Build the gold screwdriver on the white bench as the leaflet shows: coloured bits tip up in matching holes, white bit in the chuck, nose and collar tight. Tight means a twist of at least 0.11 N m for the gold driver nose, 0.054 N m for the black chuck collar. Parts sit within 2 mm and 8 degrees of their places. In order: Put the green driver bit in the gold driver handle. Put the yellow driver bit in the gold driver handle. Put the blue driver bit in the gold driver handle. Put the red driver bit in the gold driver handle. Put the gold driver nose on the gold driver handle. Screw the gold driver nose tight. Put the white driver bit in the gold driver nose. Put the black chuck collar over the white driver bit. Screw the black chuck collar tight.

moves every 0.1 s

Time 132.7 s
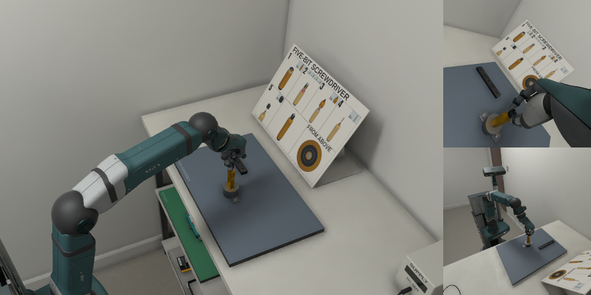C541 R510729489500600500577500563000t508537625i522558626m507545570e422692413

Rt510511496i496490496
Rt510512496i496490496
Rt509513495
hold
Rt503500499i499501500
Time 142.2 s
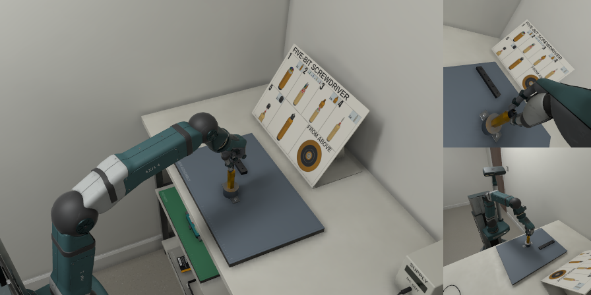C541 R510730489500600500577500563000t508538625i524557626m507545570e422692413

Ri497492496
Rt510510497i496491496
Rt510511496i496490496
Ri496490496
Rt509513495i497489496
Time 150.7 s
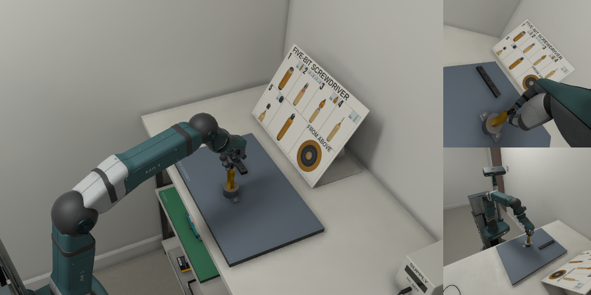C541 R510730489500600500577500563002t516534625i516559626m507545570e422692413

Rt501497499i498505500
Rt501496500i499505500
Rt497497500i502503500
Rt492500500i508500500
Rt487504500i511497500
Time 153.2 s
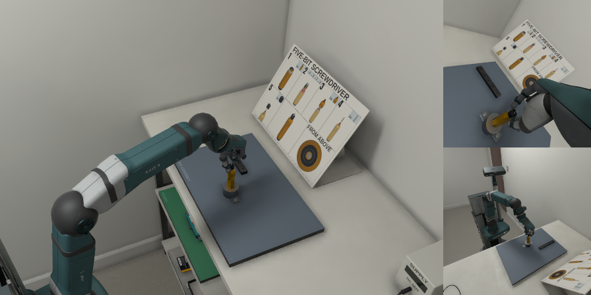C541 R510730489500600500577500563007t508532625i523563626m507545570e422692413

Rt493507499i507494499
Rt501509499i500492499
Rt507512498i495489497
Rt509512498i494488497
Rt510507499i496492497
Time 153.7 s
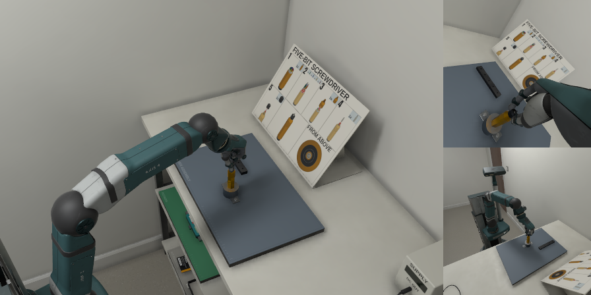C541 R510730489500600500577500563000t506539624i524556625m507545570e422692413

hold
Rt510508498i496492497
Rt510509497i496491496
Rt510510496i496491496
Rt510511496i497490496
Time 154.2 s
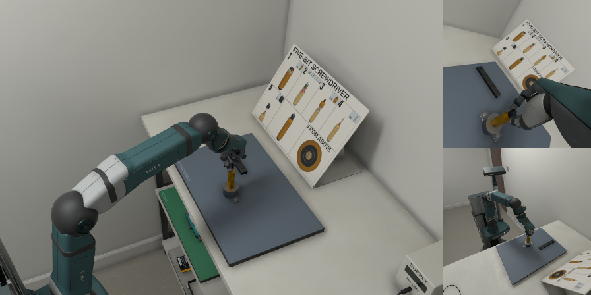C541 R510730489500600500577500563001t510536625i520558625m507545570e422692413

Rt510512496i497489496
Rt509513496
hold
Rt505499500i499503500
Rt505496500i499506500
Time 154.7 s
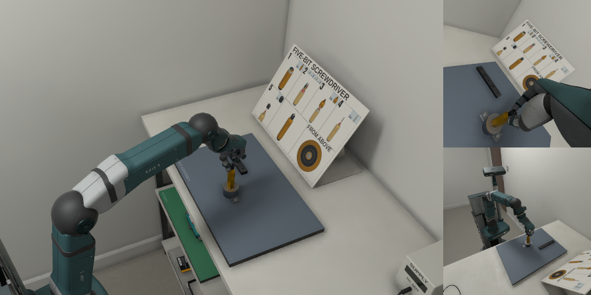C541 R510730489500600500577500563005t514533625i516561625m507545570e422692413

Rt504496500
Rt497498499i503503500
Rt490501499i508499500
Rt487505500i511496500
Rt491507500i509494500
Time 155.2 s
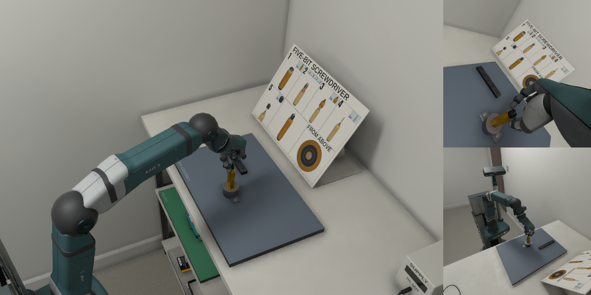C541 R510730489500600500577500563007t507532624i523563625m507545570e422692413

Rt498508500i503493499
Rt505510499i497490498
Rt509512498i494488497
Rt510507499i495492498
hold
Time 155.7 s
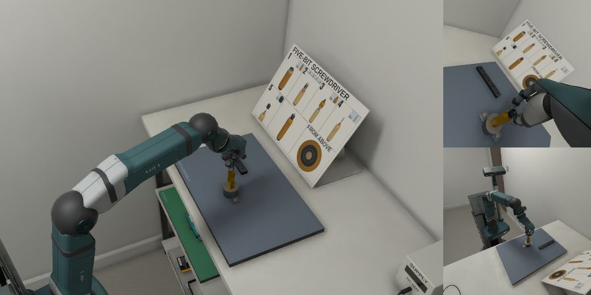C541 R510730489500600500577500563000t506538625i524557626m507545570e422692413

R500501500t510508498
Rt510509497i497492496
Rt511509497i496491496
Rt512510497i496491496
Rt512511496i496491496
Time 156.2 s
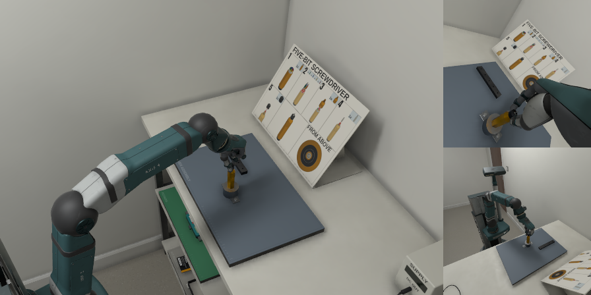C541 R510730490500600500577500563000t508536624i520558625m507545570e422692413

Rt512512496
R501500499i499489496
Rt506499500i498502500
Rt505495500i499505500
Rt504494500i499507500
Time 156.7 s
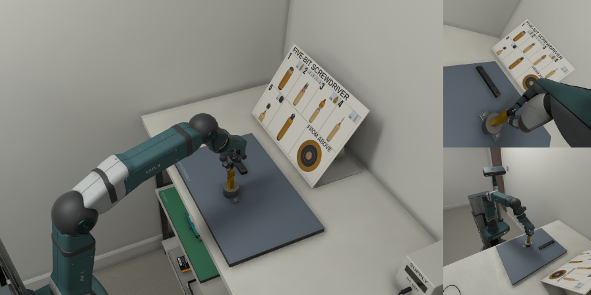C541 R510730489500600500577500563005t515533624i515561625m507545570e422692413

Rt500496500i501505500
Rt493499500i507501500
Rt489503500i511497500
Rt489506500i511495500
Rt494507500i505494500
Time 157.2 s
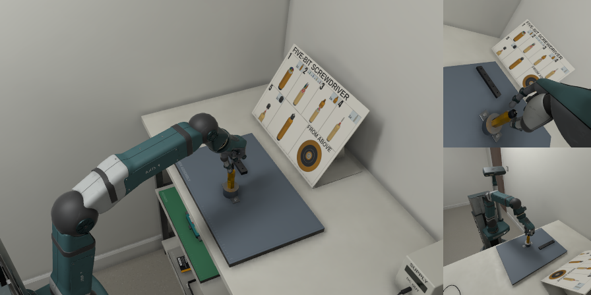C541 R510730489500600500577500563004t504534624i527561625m507545570e422692413

Rt502510499i499491499
Rt508512498i495488497
Rt509512498i494488497
Rt510507499i496492497
Ri496492497
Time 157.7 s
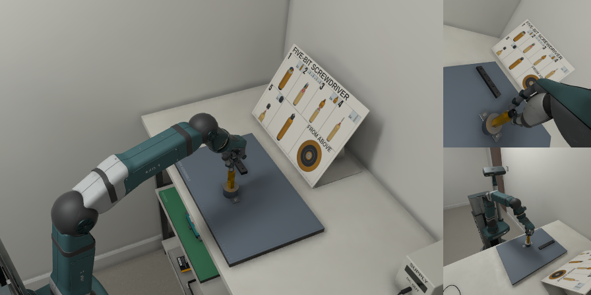C541 R510730489500600500577500563000t506539625i524556626m507545570e422692413

Rt511508498
Rt510509497i496491496
Rt511510496i496491496
Rt511511496i496491496
Ri497490496
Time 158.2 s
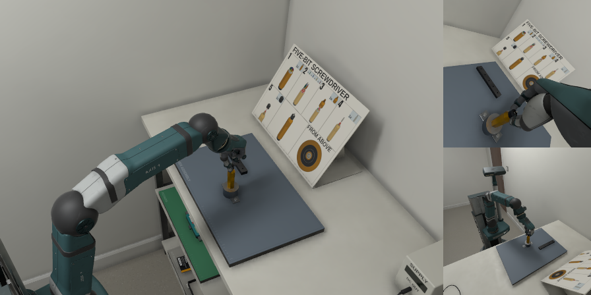C541 R510730490500600500577500563000t510536624i518558625m507545570e422692413

Rt511513496
hold
Rt505496500i499504500
Rt505493500i499507500
Rt503494500
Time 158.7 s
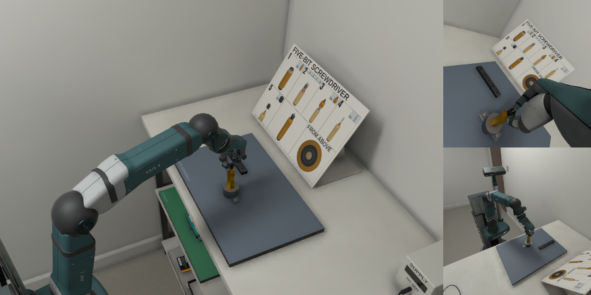C541 R510730489500600500577500563005t515533624i516561625m507545570e422692413

Rt497498500i504504500
Rt490502500i509499500
Rt487505500i511495500
Rt491507500i508494500
Rt499508500i502492500
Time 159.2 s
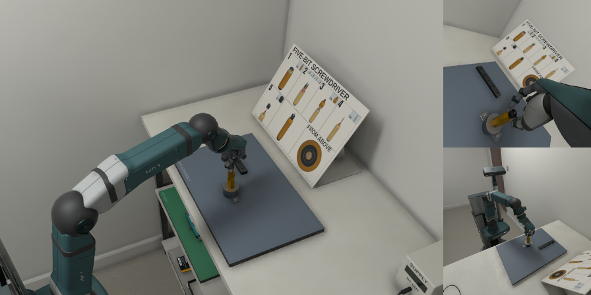C541 R510730489500600500577500563003t504535624i527560625m507545570e422692413

Rt507511499i496490498
Rt510512498i494488496
Rt510507499i495492497
hold
Rt510507498
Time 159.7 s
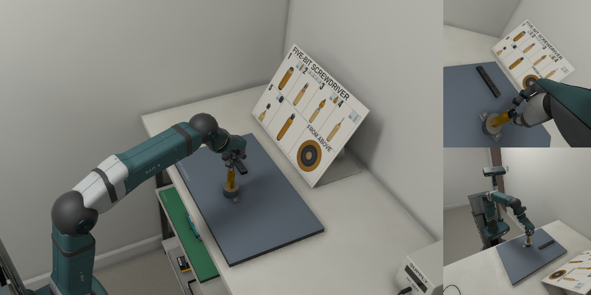C541 R510730489500600500577500563000t506538625i523557625m507545570e422692413

Ri497492497
Rt511509497
Ri497491496
Rt511511496i497491496
Ri497490496
hold
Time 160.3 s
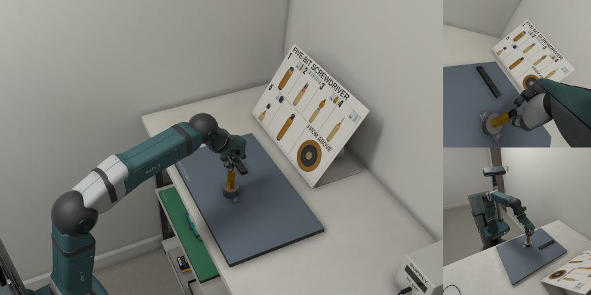C541 R510730490500600500577500563000t508536624i519558625m507545570e422692413

Rt505498500i498503500
Rt503495500i500506500
Rt502495500
Rt499497500i503503500
Rt494501500i506500500
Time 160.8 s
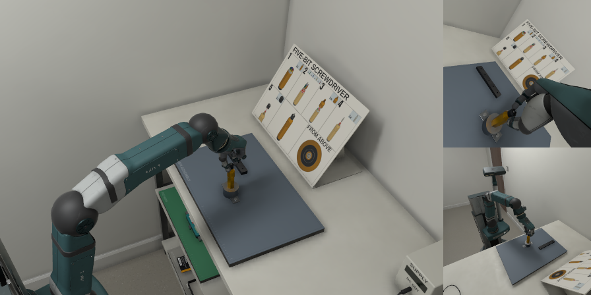C541 R510730489500600500577500563008t512531624i519564625m507545570e422692413

Rt491504500i509497500
Rt492505500i508495500
Rt498507500i503494500
Rt505510499i497491498
Rt509512499i494488497
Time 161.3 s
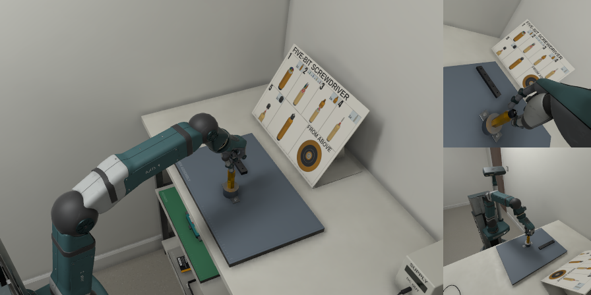C541 R510730489500600500577500563000t505539624i527557625m507545570e422692413

Rt511508499i495491497
hold
Ri497492497
hold
Ri497492497
Rt510508498
Ri497492497
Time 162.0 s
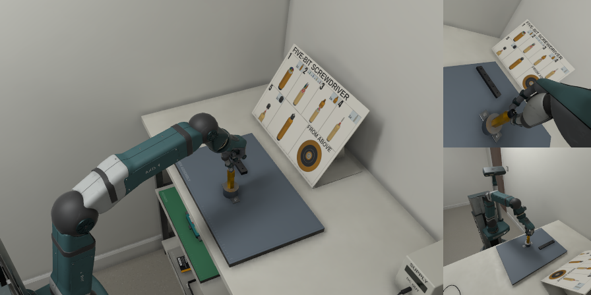C541 R510730489500600500577500563000t507538624i522557625m507545570e422692413

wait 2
Rt503499500i500501500
Rt501497500i501504500
Rt500496500i502505500
Rt499497500i502503500
Rt497499500i503500500
